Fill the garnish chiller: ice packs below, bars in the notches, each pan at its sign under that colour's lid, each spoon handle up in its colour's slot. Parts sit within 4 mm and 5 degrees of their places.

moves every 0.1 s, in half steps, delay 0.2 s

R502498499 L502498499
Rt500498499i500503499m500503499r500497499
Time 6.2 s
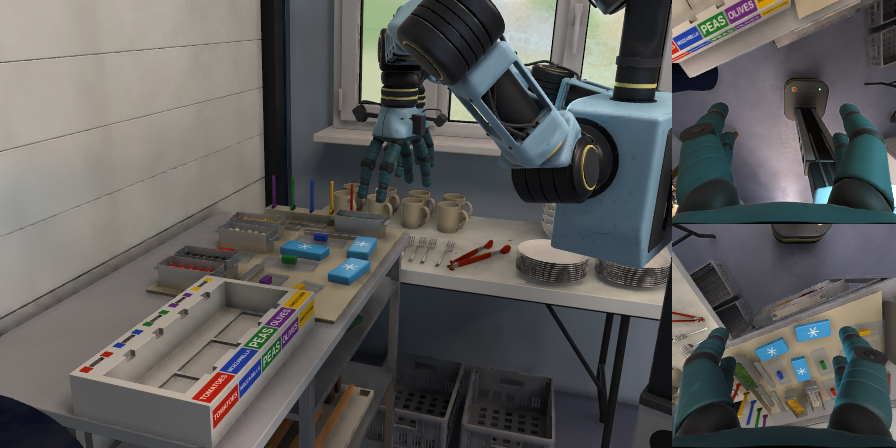C517 R542585618500600500435500424111t519434631i519566631m481566631r481434631e618540619 L525571518500600500565500576112t519566631i519434631m481434631r481566631e532506443

Rt500490495i500511495m500511495r500489495
R504500499t500480489i500520489m500520489r500480489
R504500499t500475484i500525484m500525484r500475484 L504500499
Rt500480486i500520485m500520485r500480485
hold
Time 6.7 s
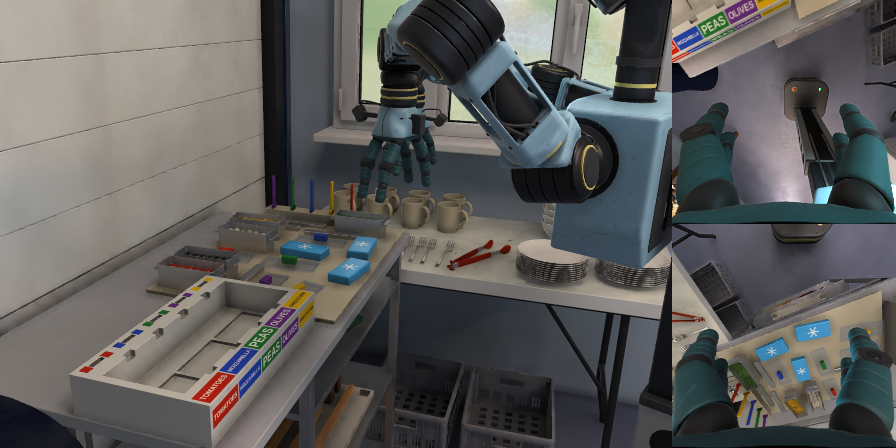C517 R542585618500600500435500424111t519421625i519578626m481578626r481422626e618540619 L525570518500600500565500576112t519566631i519434631m481434631r481566631e532506443

hold
hold
hold
B502501503
B506504512
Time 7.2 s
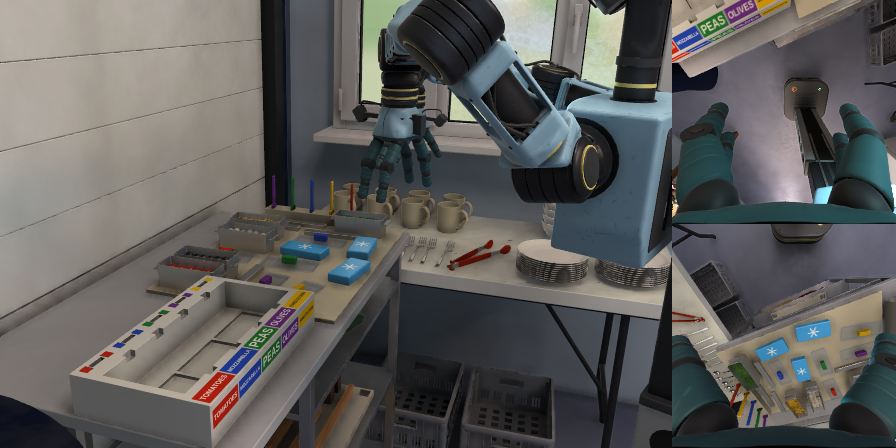C517 R542585618500600500435500424111t519406613i519592615m481592615r481408615e618540619 L526571518500600500565500576112t519566631i519434631m481434631r481566631e532506443

B512509524
B519514537
B524518548
B528521557
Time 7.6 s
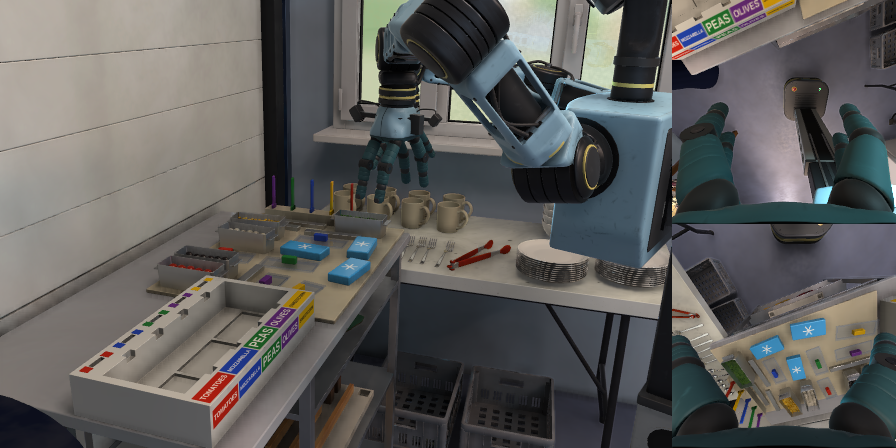C517 R536585616499600500438500422111t519405613i519592615m481592615r481408615e611541619 L523570516500600500562500578112t519566631i519434631m481434631r481566631e531506440

B532524564
L504498495 B535527571
B537529575
B538530578
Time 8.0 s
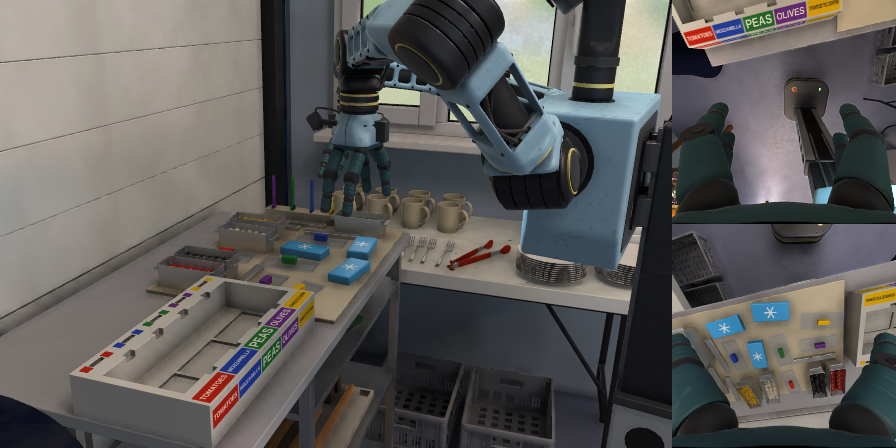C517 R503585599500600500451500413111t519405613i519592615m481592615r481408615e578541615 L507571499500600500549500587112t519566631i519434631m481434631r481566631e529506425

B538530578
B537529576
B535527572
B532525566
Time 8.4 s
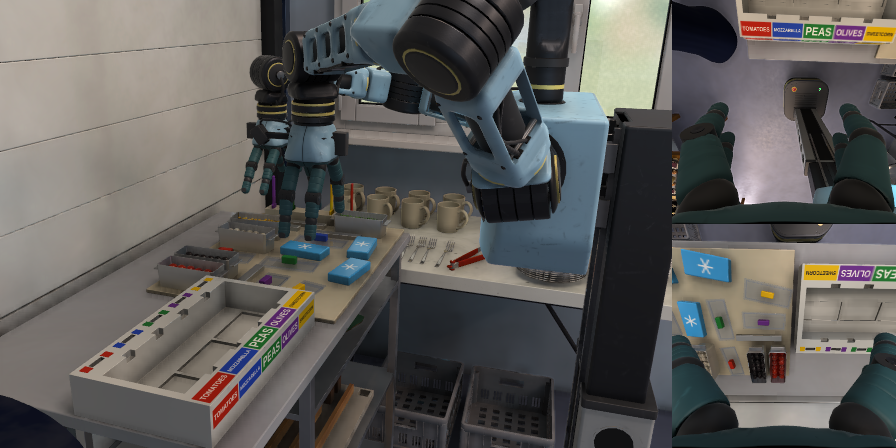C517 R464585568500600500473500404111t519405613i519592615m481592615r481408615e533540601 L490571471500600500527500596112t519566631i519434631m481434631r481566631e529506405

B529522558
B525518549
B520514539
B514510528
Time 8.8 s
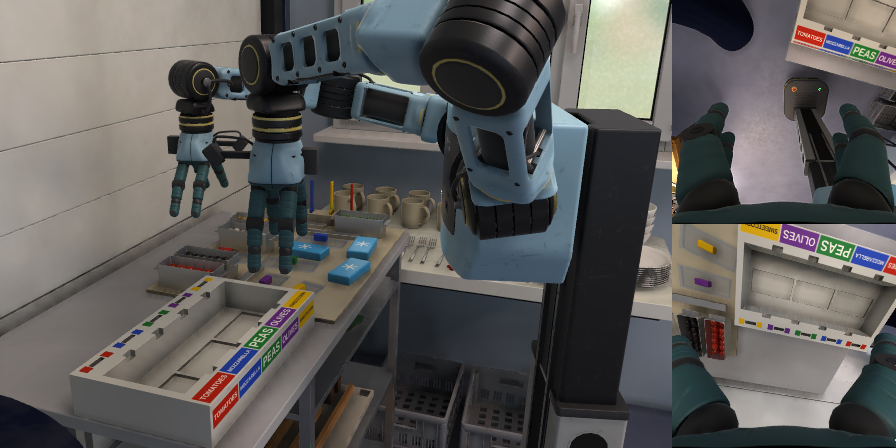C517 R437585534500600500492500400111t519405613i519592615m481592615r481408615e498540580 L482571444500600500508500600112t519566631i519434631m481434631r481566631e533506387

B507506516
hold
hold
hold
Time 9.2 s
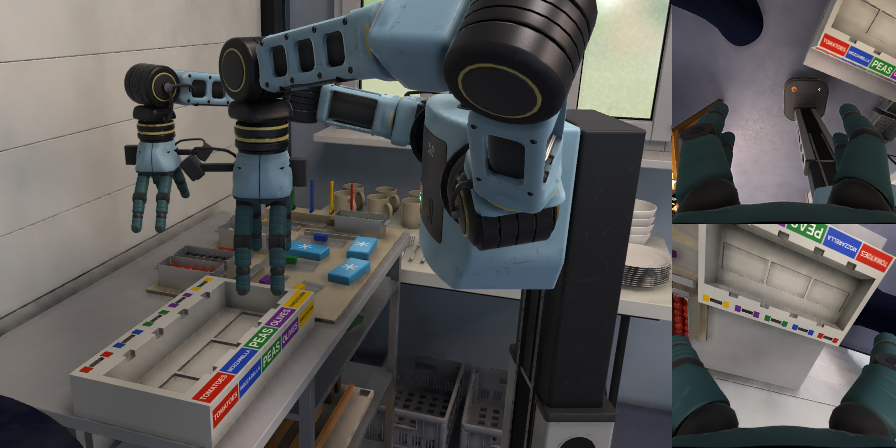C517 R426585517500600500501500400111t519405613i519592615m481592615r481408615e483540569 L480571431500600500498500600112t519566631i519434631m481434631r481566631e536506380

hold
hold
hold
hold
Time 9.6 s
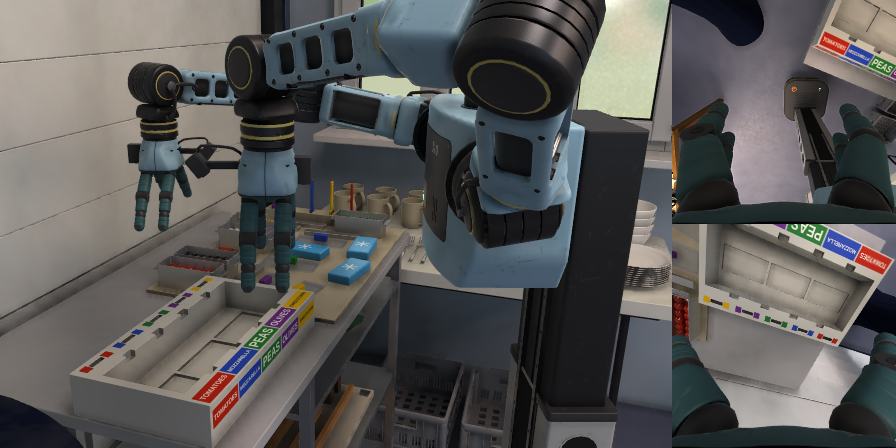C517 R427585518500600500501500400111t519405613i519592615m481592615r481408615e484540569 L481570432500600500499500600112t519566631i519434631m481434631r481566631e536506380

hold
hold
hold
hold
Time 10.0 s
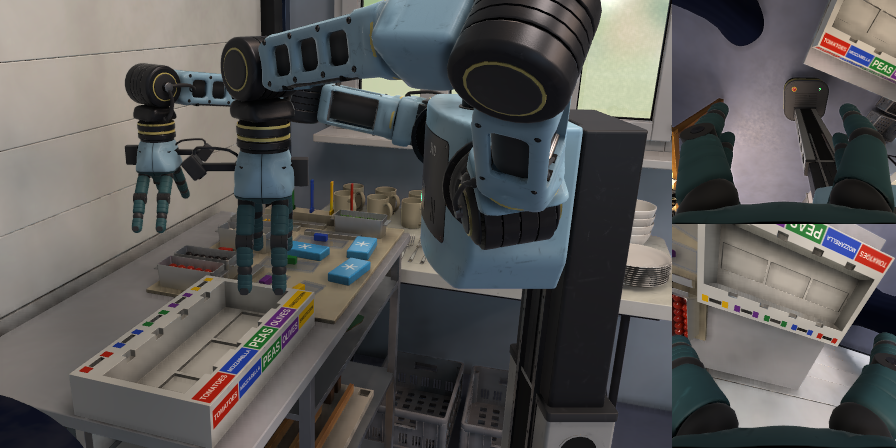C517 R427585517500600500501500400111t519405613i519592615m481592615r481408615e483540569 L480571432500600500499500600112t519566631i519434631m481434631r481566631e536506380

hold
hold
R519498518500494500500t500505504i500495504m500495504r500505504
R535498539500488500500t500514509i500487509m500487509r500513509
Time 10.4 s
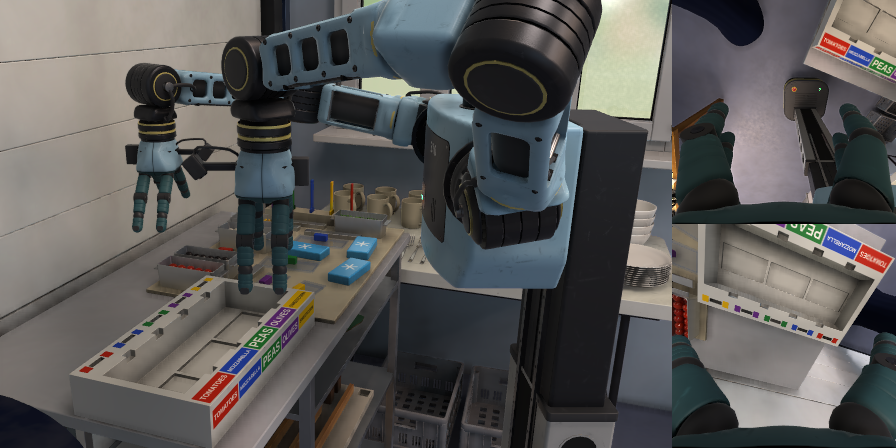C517 R427585517500600500501500400111t519405613i519592615m481592615r481408615e483540569 L480571432500600500499500600112t519566631i519434631m481434631r481566631e536506380

R557512565500480500500t500513508
R574528588500474500500t500511506i500488507m500488507r500512507
R586542602500468500500t500511507i500491505m500491505r500509505
R593550609499466498500t500512508i500491505m500491505r500509505
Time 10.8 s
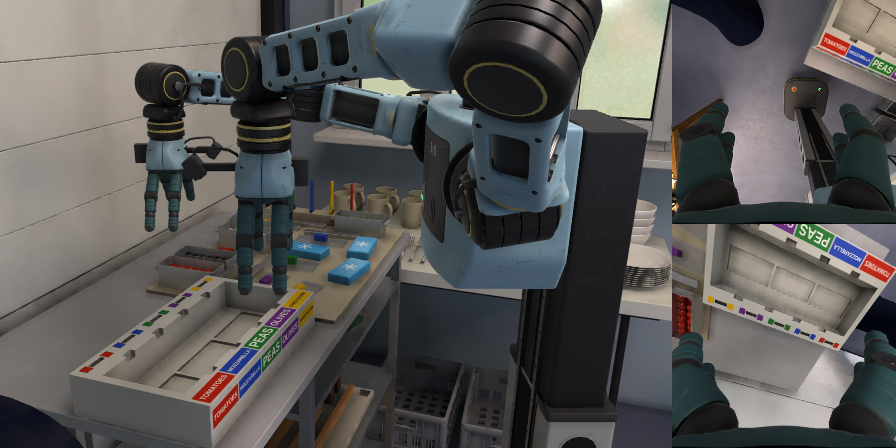C517 R431585522500600500507500400111t519416621i519583621m481583621r481417621e486541575 L480571432500600500499500600112t519566631i519434631m481434631r481566631e536506380

R596554610501464497500t500511507i500487507m500487507r500513507
R597556609501466497500t500512505i500488506m500488506r500512506
R597556609501466497500t500513503i500489504m500489504r500511504
R597556609502466499500t500511501i500490502m500490502r500510502
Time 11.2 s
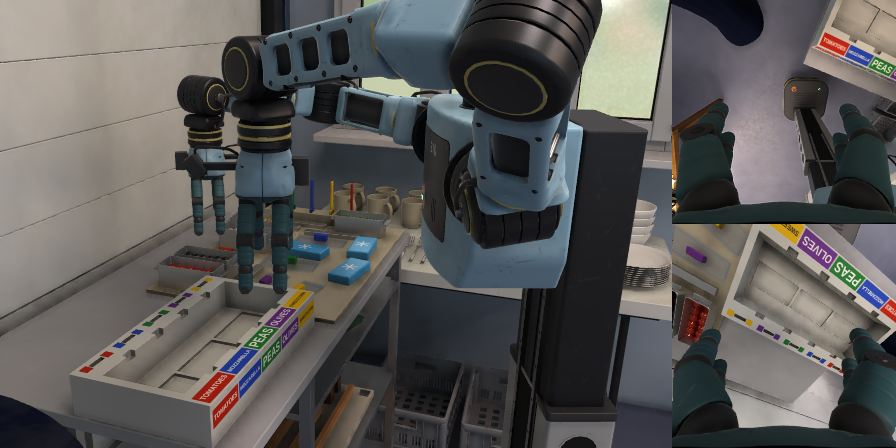C517 R444593538499600500524500403111t519429629i519573627m481573627r481427627e497545593 L480570432500600500499500600112t519566631i519434631m481434631r481566631e536506380

R597556609502464499500t500512500i500487500m500487500r500513500
R597556609502464499500t500511500i500488500m500488500r500512500
R597554609501464497500t500512500i500489500m500489500r500511500
R597554609501464497500t500512500i500488500m500488500r500512500
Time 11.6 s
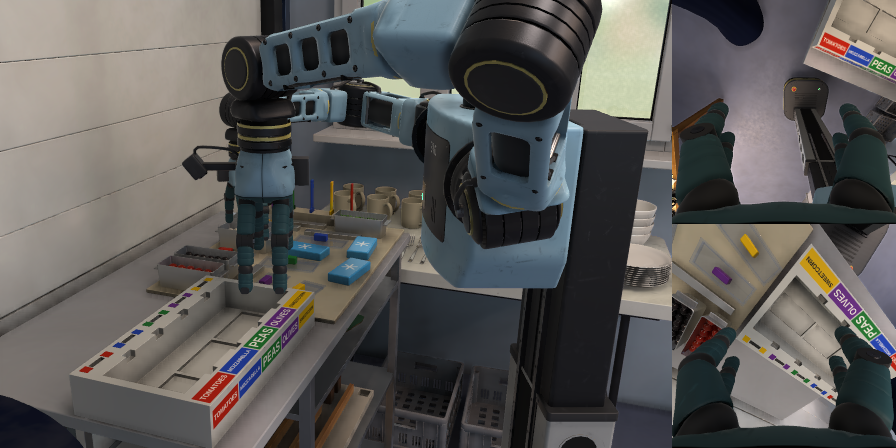C517 R459602555499600500542500409099t519443631i519559631m481559631r481441631e515550608 L480570432500600500499500600112t519566631i519434631m481434631r481566631e536506380

R596554607501466497500t500510500i500488500m500488500r500512500
R596556607502466499500t500504500i500489500m500489500r500510500
R596556607502466499500t500503500i500496500m500496500r500504500
R596554607502464499500e634498493
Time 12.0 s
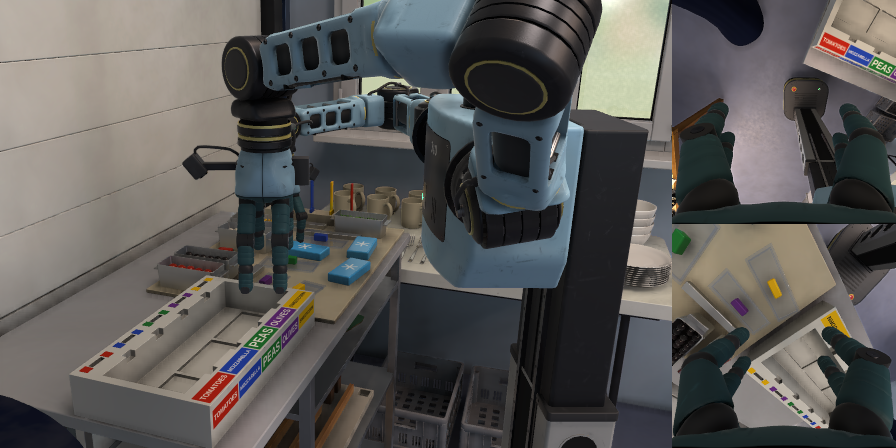C517 R473610573499600499559500419071t519458631i519546631m481546631r481454631e538552615 L480570432500600500499500600112t519566631i519434631m481434631r481566631e536506380

R596554607502464499500t500508499i500491499m500491499r500509499e626496485
R595556605502466499500t500501500i500499500m500499500r500501500e619494477
R591558603502466499500t500507499i500488499m500488499r500512499e600492473
R588560598502468499500t500497500i500502500m500502500r500498500
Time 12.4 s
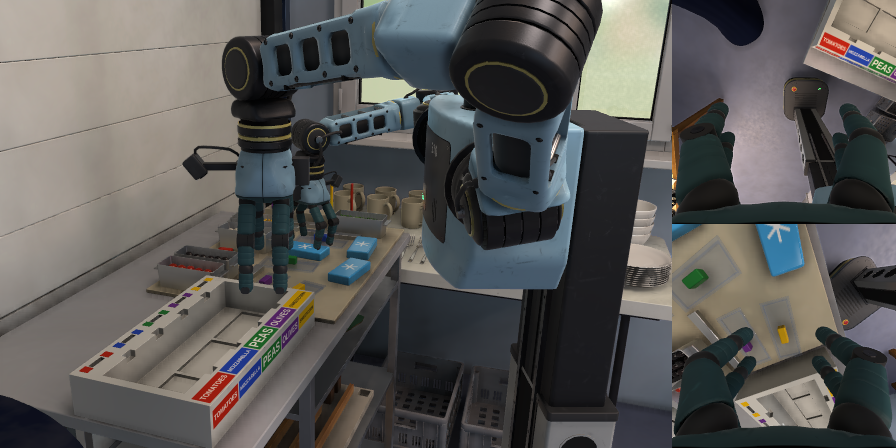C517 R488620590500600499573500432062t519461631i519540631m481540631r481460631e560551615 L480571432500600500499500600112t519566631i519434631m481434631r481566631e536506380

R577560586502472499500
R567558573502476499500
R549552554502482499500
R535544535501488502500
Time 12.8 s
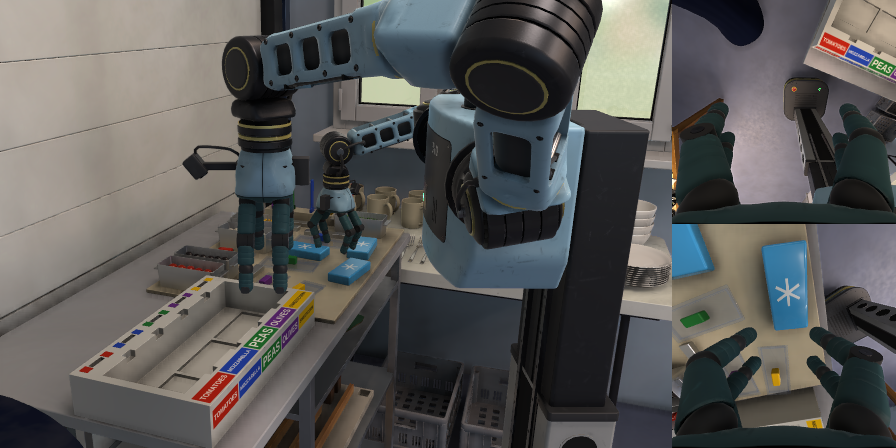C517 R502629606500600499584500446056t519463631i519536631m481536631r481464631e574550611 L480570432500600500499500600112t519566631i519434631m481434631r481566631e535506380

R519528518
hold
hold
hold
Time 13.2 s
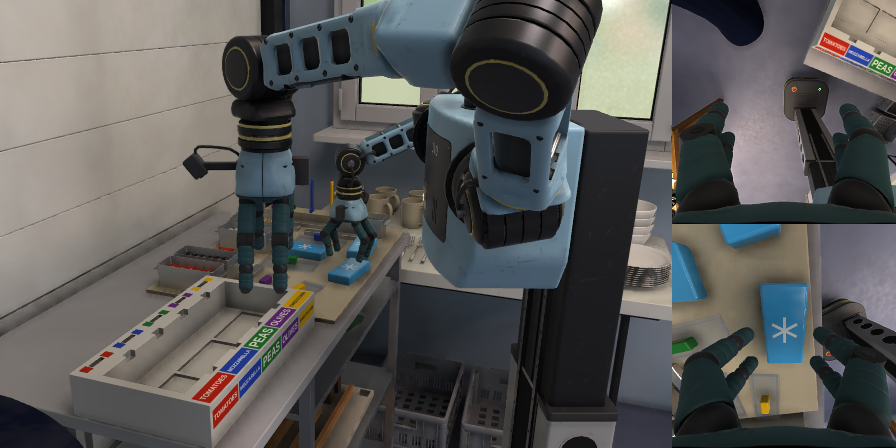C517 R508637613500600499588500453061t519461631i519538631m481538631r481461631e577548610 L480570432500600500499500600112t519566631i519434631m481434631r481566631e535506380

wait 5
R502498496
hold
hold
hold
R506500501
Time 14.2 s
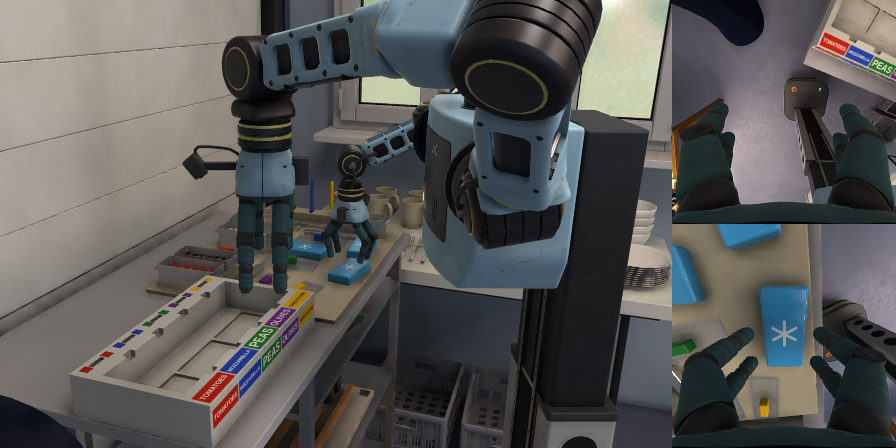C517 R508637613500600500588500453061t519461631i519538631m481538631r481461631e577548609 L480570432500600500499500600112t519566631i519434631m481434631r481566631e535506380

R508502505
hold
R505504504
R503510501
R503520501
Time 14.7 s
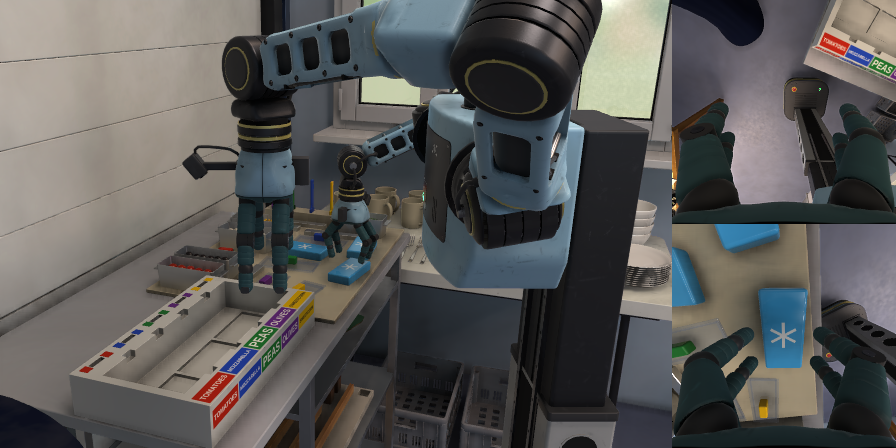C517 R509638613500600500588500453061t519461631i519538631m481538631r481461631e578548609 L480570432500600500499500600112t519566631i519434631m481434631r481566631e535506380

R502528499
R502534499
R502534499e486510507
R502530499
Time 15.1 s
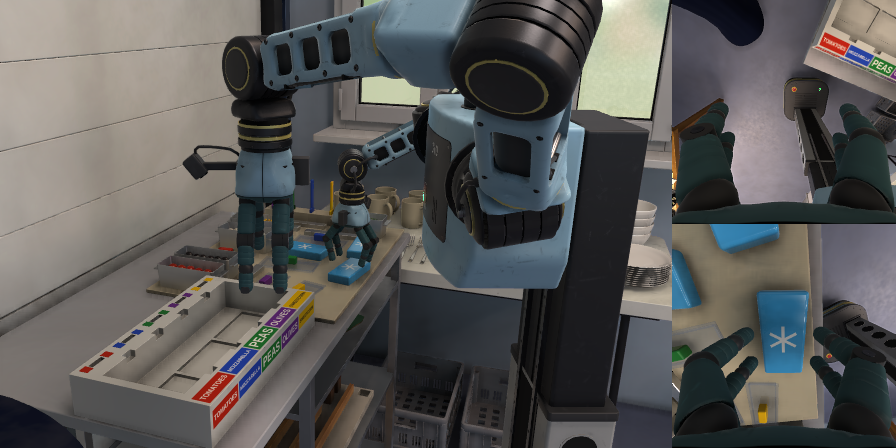C517 R509640614500600500588500453061t519461631i519538631m481538631r481461631e576548610 L480570432500600500499500600112t519566631i519434631m481434631r481566631e535506380

R502520499
R502512499
hold
hold
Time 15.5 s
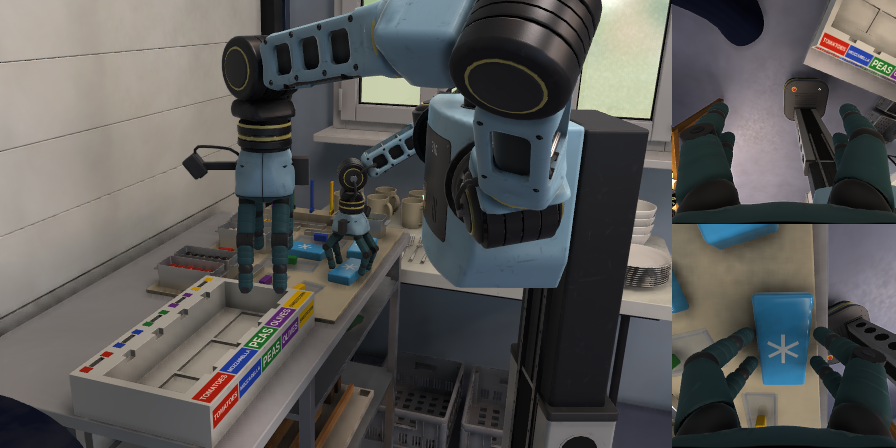C517 R509646614500600500588500453061t519461631i519538631m481538631r481461631e574550611 L480570432500600500499500600112t519566631i519434631m481434631r481566631e535506380

hold
Rt500505500i500495500m500495500r500505500
hold
Rt500505500i500495500m500495500r500505500
Rt500505499i500492499m500492499r500508499
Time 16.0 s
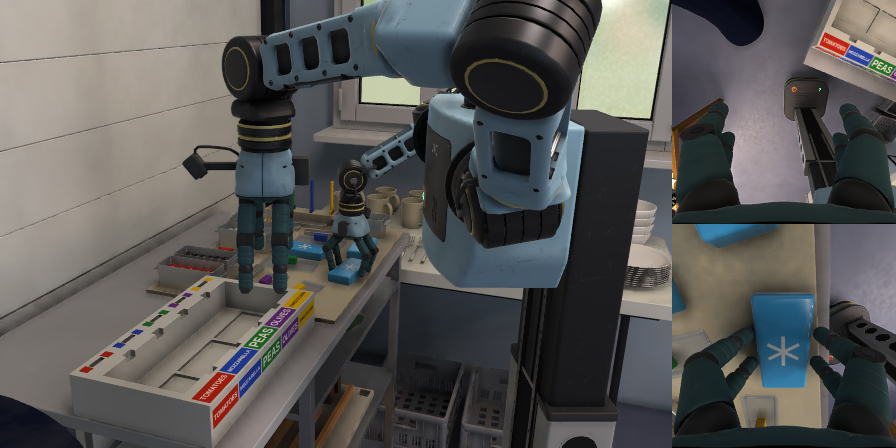C517 R509646614500600500588500453060t519462631i519538631m481538631r481462631e574550611 L480570432500600500499500600112t519566631i519434631m481434631r481566631e535506380

Rt500518497i500473494m500473494r500527494
Rt500528492i500457484m500458484r500542484
Rt500528492m500458484r500542484
R503492498t500524493i500463487m500463487r500536487
R503484498t500520495i500468490m500468490r500531490
R502478499t500517496i500471492m500472492r500528492
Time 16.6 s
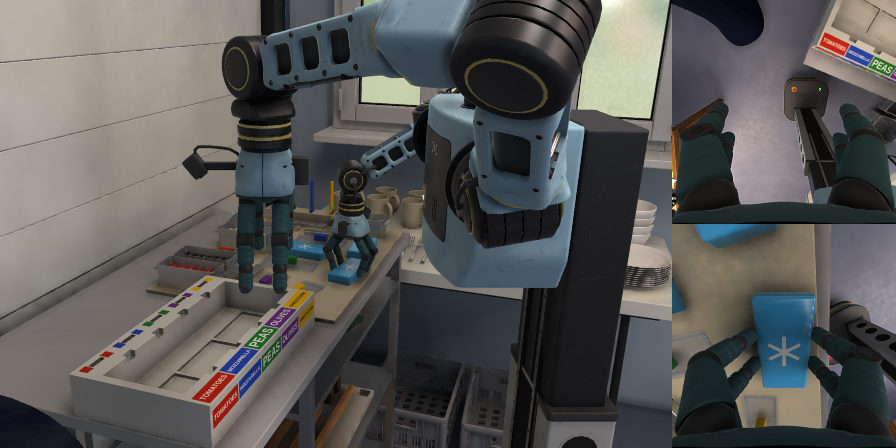C517 R509646614500600500588500453051t519467630i519534631m481534631r481466631e574550611 L480570432500600500499500600112t519566631i519434631m481434631r481566631e535506380

R501476497t500516497i500474493m500474493r500525494
R501482497t500515497i500475494m500476494r500524494
Rt500514498i500476495r500523495
R502494499i500477495m500477495r500522495
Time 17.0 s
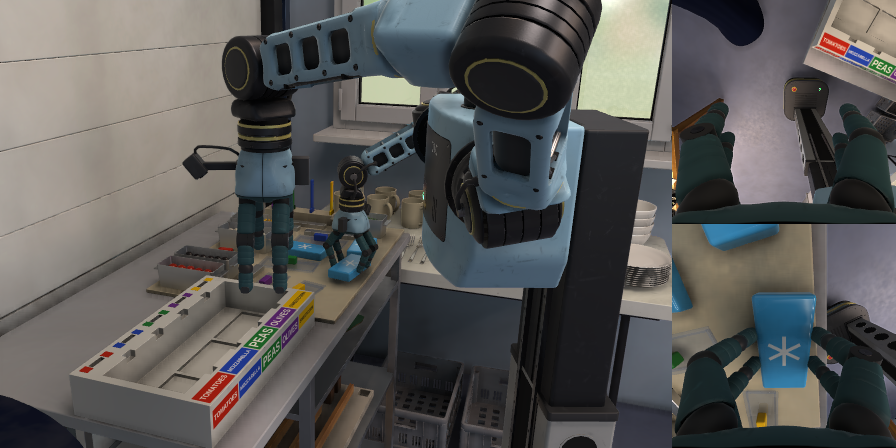C517 R509644614500600500588500453051t519466630i519534631m481534631r481466631e575549611 L480570432500600500499500600112t519566631i519434631m481434631r481566631e535506380

Rt500513498i500478495m500478495
Rr500521495
hold
R501494497
R499474491i500477495r500522495
R491452479500498500500
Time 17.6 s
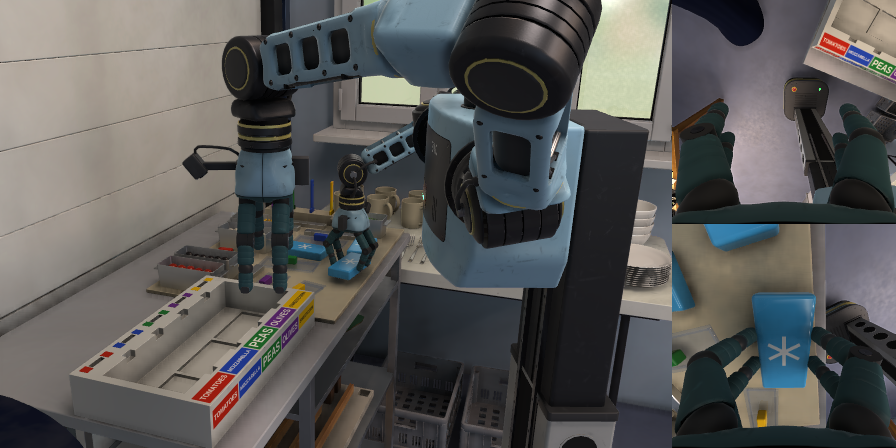C517 R509643614500600500588500453052t519466630i519534631m481534631r481466631e575549610 L480570432500600500499500600112t519566631i519434631m481434631r481566631e535506380

R475434452e503502498
R457428423502496499500e486506507
R442434397e459510517
R432446382500496500500e433514525
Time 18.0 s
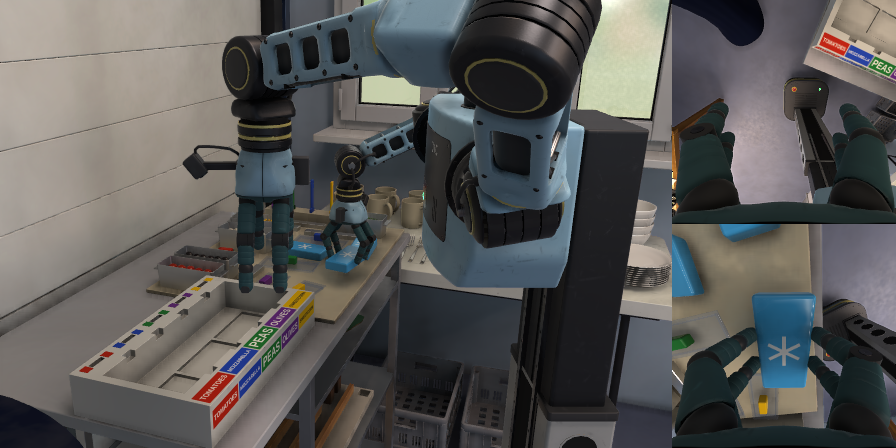C517 R507636610500600500589500454052t519466630i519534631m481534631r481466631e577548610 L480570432500600500499500600112t519566631i519434631m481434631r481566631e535506380

R427458373500496500500
R425468370500494500500
R425476367
R427482366500494500500
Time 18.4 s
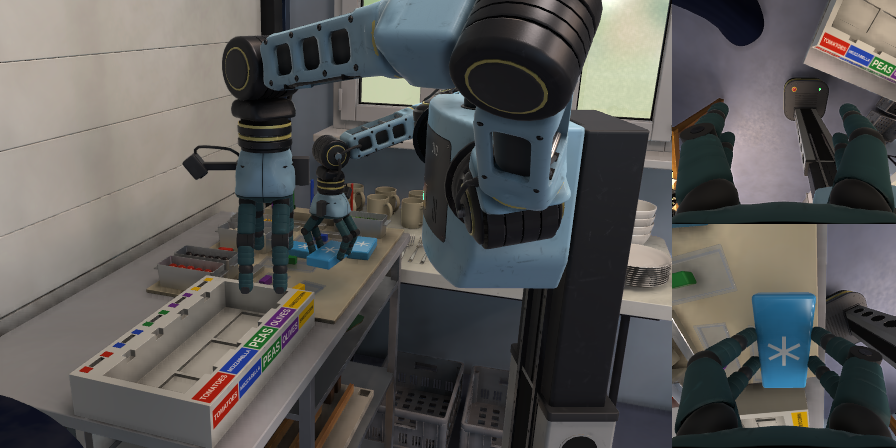C517 R496627592500600501590500455052t519466630i519534631m481534631r481466631e568550613 L480571432500600500499500600112t519566631i519434631m481434631r481566631e535506380

R427486366
R426488365498496501500
R426492365498496501500
R426494365498494501500e342510455
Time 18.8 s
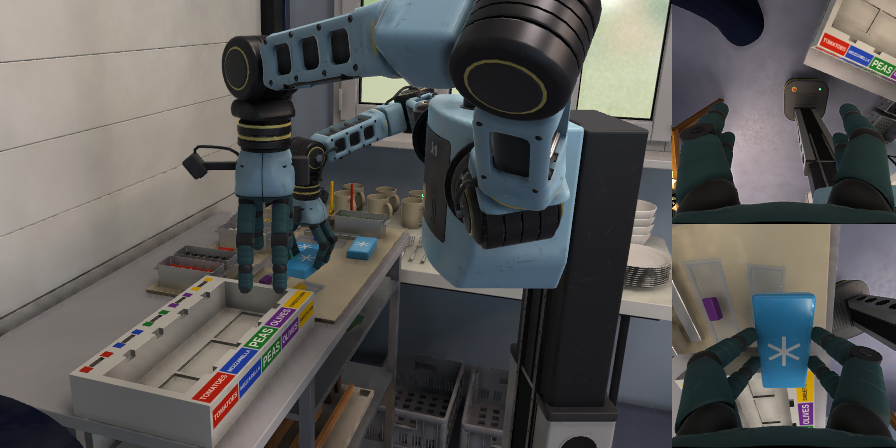C517 R484625571501600501591500458052t519466630i519534631m481534631r481466631e546553616 L480570432500600500499500600112t519566631i519434631m481434631r481566631e536506380

R426496365e346504440
R424498366498494501500e353504424
R424500366e364506412
R424502366498496501500e373506401
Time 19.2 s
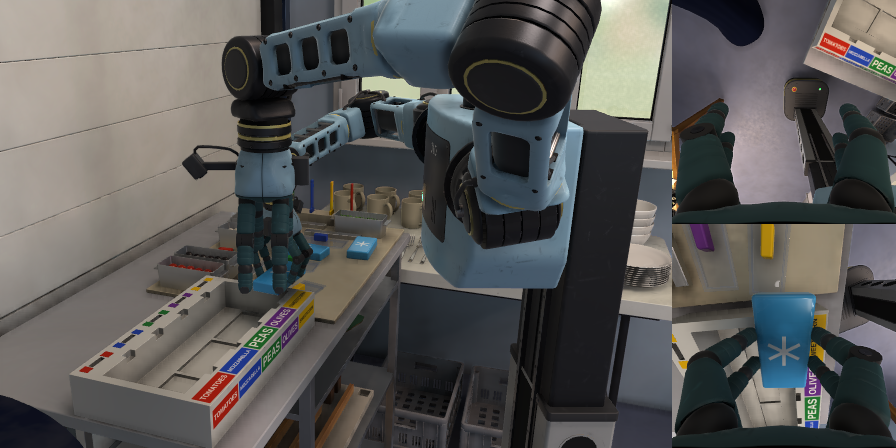C517 R471624550501600501592500460052t519466630i519534631m481534631r481466631e520555610 L480570432500600500499500600112t519566631i519434631m481434631r481566631e536506380

R424504366498496501500
R424506366498494501500
R425510367
R425514367498494504500
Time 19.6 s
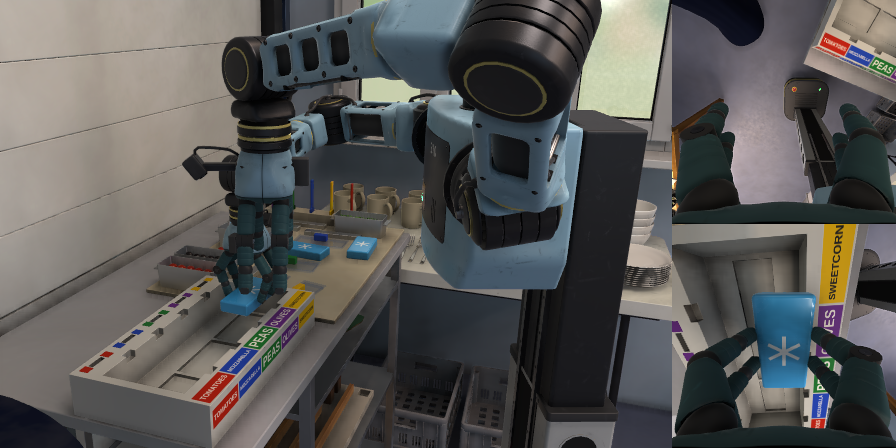C517 R459625529501600501593499463052t519466630i519534631m481534631r481466631e499556595 L480571432500600500499500600112t519566631i519434631m481434631r481566631e536506380

R426520369
R425526370498496504500
R428538375498496501500
R433548383498496501500
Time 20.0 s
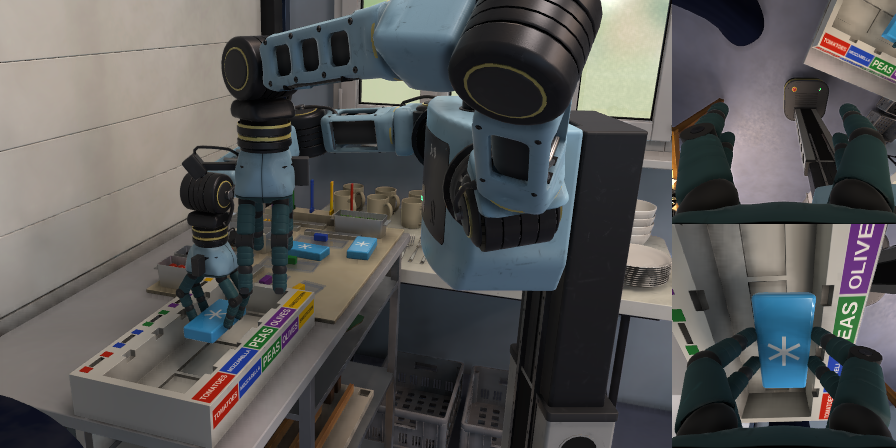C517 R447628508501600501594499465052t519466630i519534631m481534631r481466631e485558575 L480571432500600500499500600112t519566631i519434631m481434631r481566631e536506380

R445558405499496503500
R457564427
R472564456
R484554479
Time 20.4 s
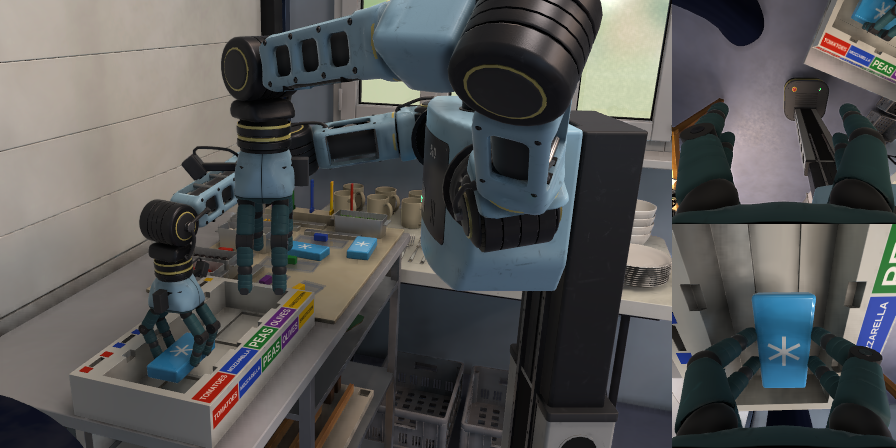C517 R437635489502600501594499467052t519466630i519534631m481534631r481466631e480563552 L480571432500600500499500600112t519566631i519434631m481434631r481566631e536506380

R492538495
hold
hold
hold
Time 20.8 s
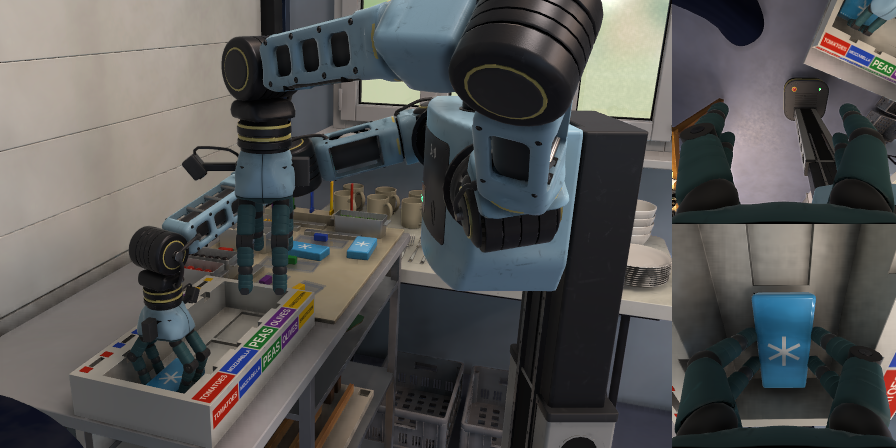C517 R434644485501600501595499468052t519466630i519534631m481534631r481466631e481568541 L480571432500600500499500600112t519566631i519434631m481434631r481566631e536506380

hold
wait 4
R503498505
R504498507
hold
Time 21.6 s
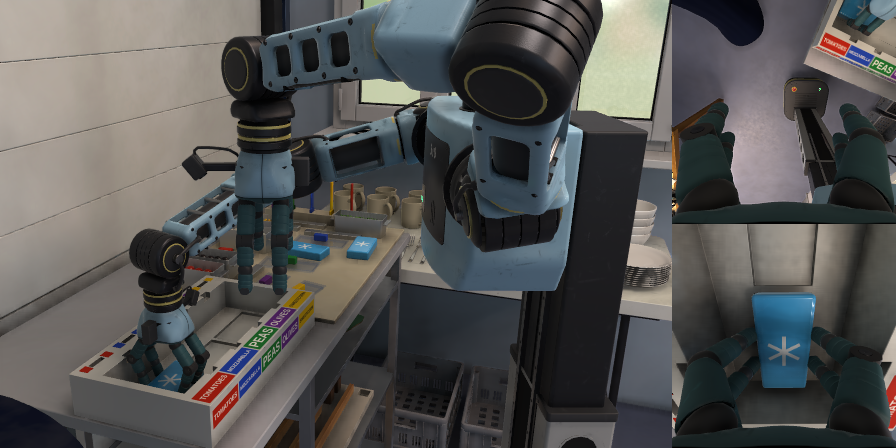C517 R433644485500600501595500468052t519466630i519534631m481534631r481466631e482569541 L480571432500600500499500600112t519566631i519434631m481434631r481566631e536506380

hold
hold
hold
R499498503
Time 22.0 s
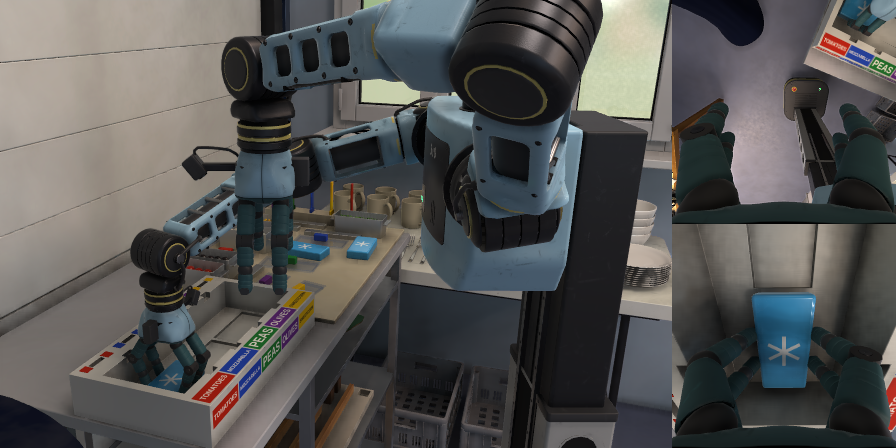C517 R434644486500600501595500468052t519466630i519534631m481534631r481466631e482569542 L480571432500600500499500600112t519566631i519434631m481434631r481566631e536506380

R498498501
hold
R501500502
R503506501
R504512502
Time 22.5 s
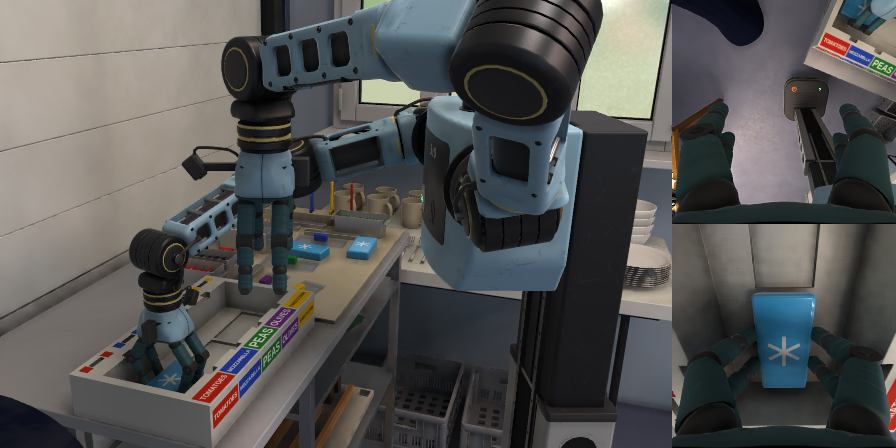C517 R433644486500600501595500468052t519466630i519534631m481534631r481466631e482569541 L480571432500600500499500600112t519566631i519434631m481434631r481566631e536506380

R504512502
R502508503
hold
hold
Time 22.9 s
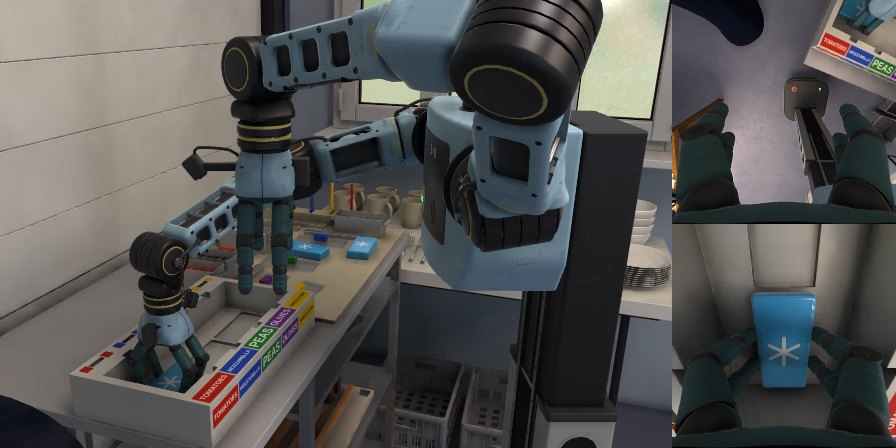C517 R433646485500600501595500468052t519466630i519534631m481534631r481466631e482570541 L480571432500600500499500600112t519566631i519434631m481434631r481566631e536506380

hold
R502496503
R502490503
R501488502
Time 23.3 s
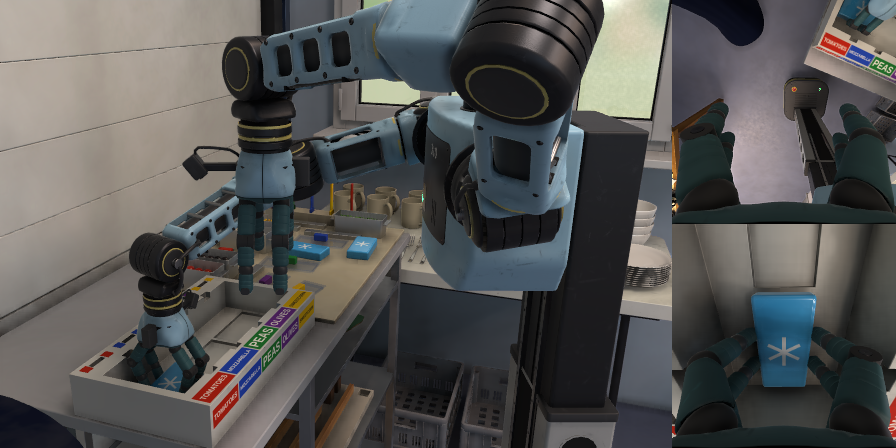C517 R433646486500600501595500468052t519466630i519534631m481534631r481466631e482570540 L481571432500600500499500600112t519566631i519434631m481434631r481566631e536506380

R501486502
hold
hold
hold
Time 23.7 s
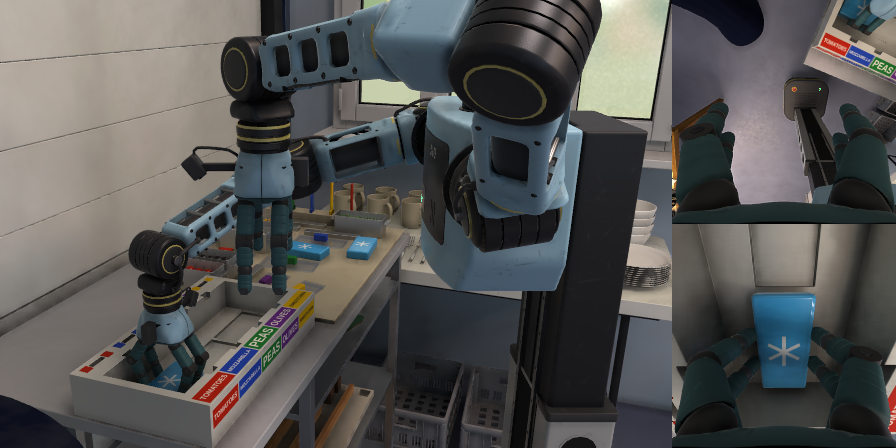C517 R433645486500600501595500468052t519466630i519534631m481534631r481466631e482569541 L480571432500600500499500600112t519566631i519434631m481434631r481566631e536506380

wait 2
R504498502
R506498501
R506500501
R506502501
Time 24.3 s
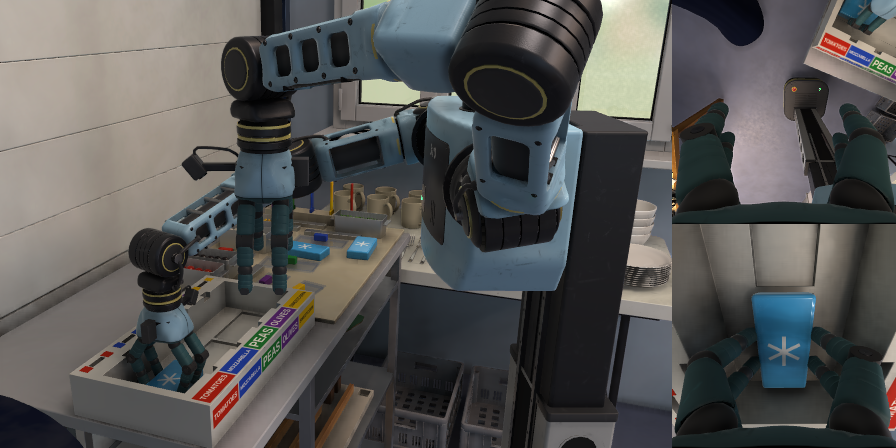C517 R433644486500600501595500468052t519466630i519534631m481534631r481466631e482569541 L480571432500600500499500600112t519566631i519434631m481434631r481566631e536506380

R504508502
R503514501
R503514501
hold
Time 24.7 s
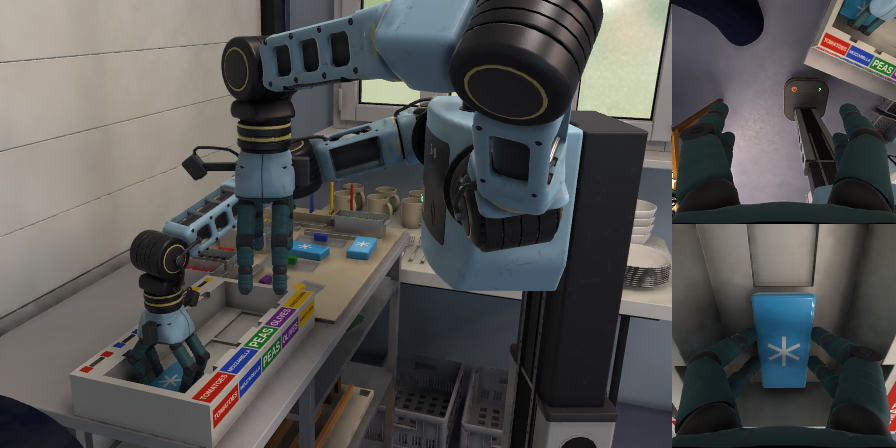C517 R433645485500600501595500468052t519466630i519534631m481534631r481466631e482569541 L480571432500600500499500600112t519566631i519434631m481434631r481566631e536506380

R502506503
hold
R502506503497500499500
hold
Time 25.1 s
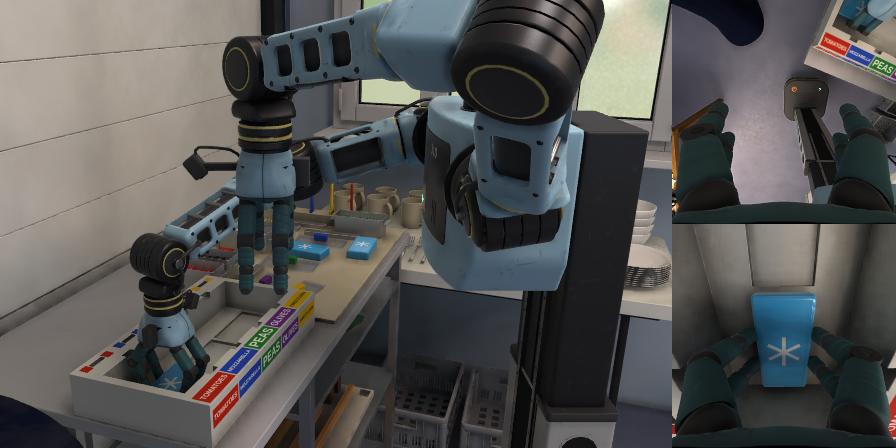C517 R433646485500600501595500468052t519466630i519534631m481534631r481466631e482570540 L481571432500600500499500600112t519566631i519434631m481434631r481566631e536506380

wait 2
R502498503
R502490503
R502486503
R502486503
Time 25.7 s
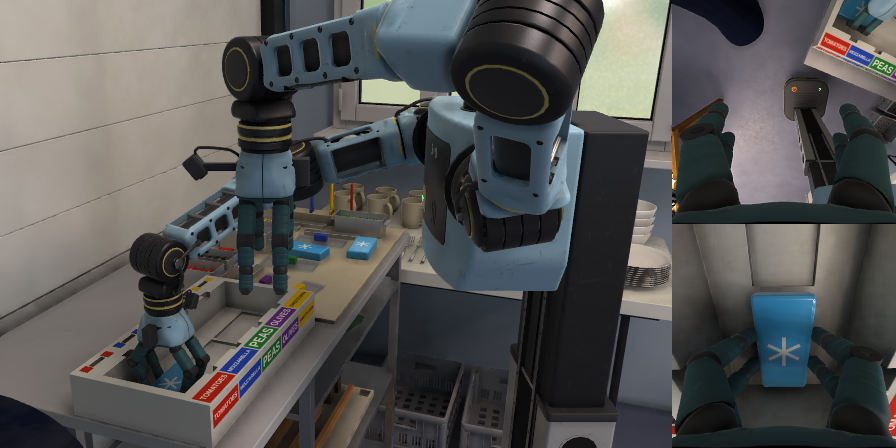C517 R433646485501600501595500468052t519466630i519534631m481534631r481466631e482570540 L480571432500600500499500600112t519566631i519434631m481434631r481566631e536506380

R504488502
hold
hold
hold
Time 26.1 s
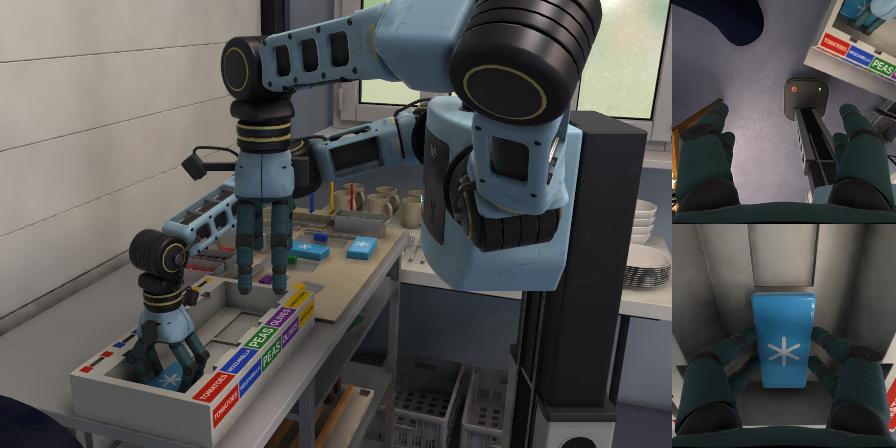C517 R433644485501600500595500468052t519466630i519534631m481534631r481466631e482569542 L480571432500600500499500600112t519566631i519434631m481434631r481566631e536506380

hold
R499498503
hold
R501500502
R502502503
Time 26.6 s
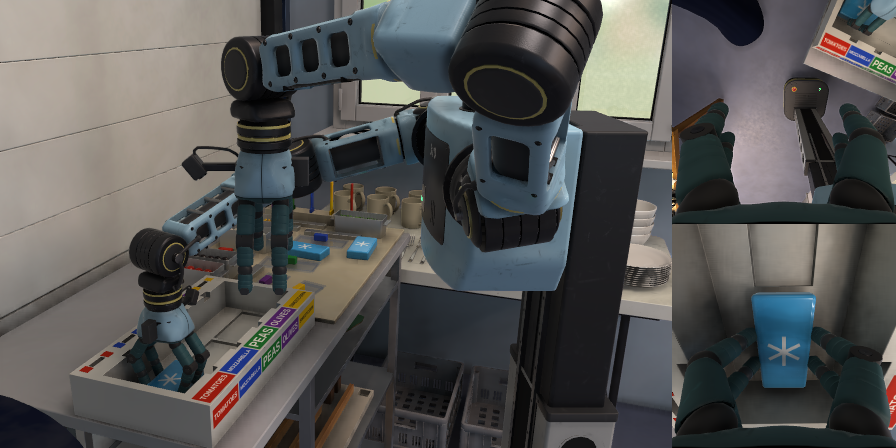C517 R433644485501600500595500468052t519466630i519534631m481534631r481466631e482569542 L480571432500600500499500600112t519566631i519434631m481434631r481566631e536506380

R504508502
R502514503
R504514502
hold
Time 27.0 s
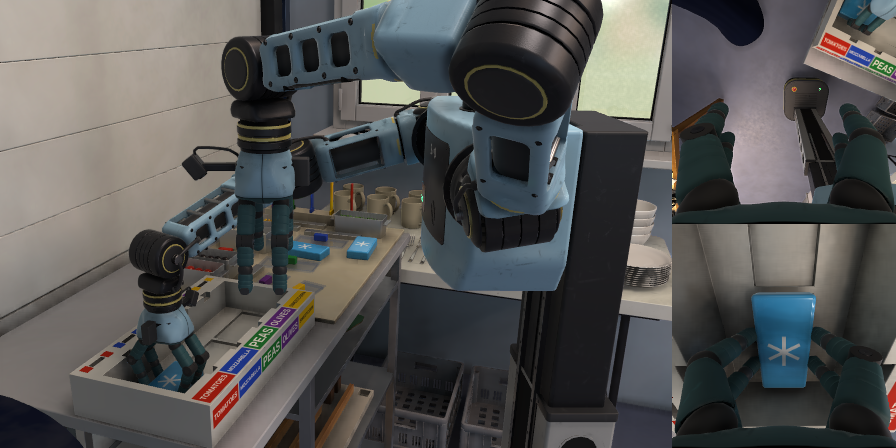C517 R433645485501600500595500468052t519466630i519534631m481534631r481466631e482569541 L480571432500600500499500600112t519566631i519434631m481434631r481566631e536506380

hold
hold
hold
R503502501
R504500499
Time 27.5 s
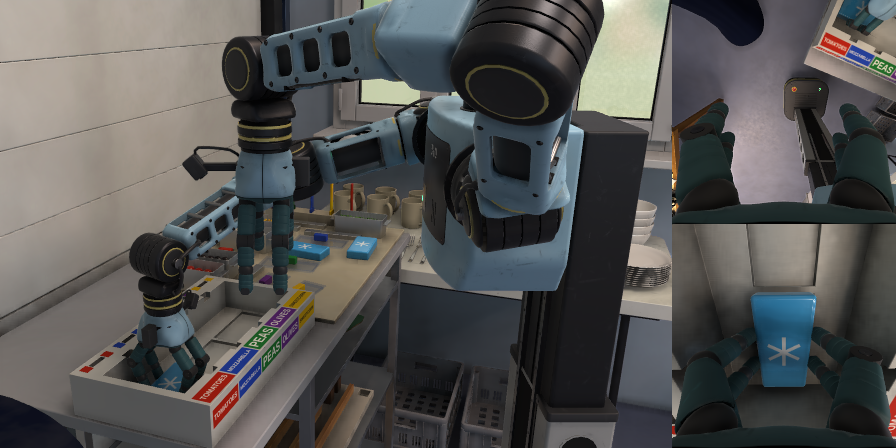C517 R433646485500600501595500468052t519466630i519534631m481534631r481466631e482570540 L480571432500600500499500600112t519566631i519434631m481434631r481566631e536506380

R507500503
R508500505
R504500507
R501500509
R497500507
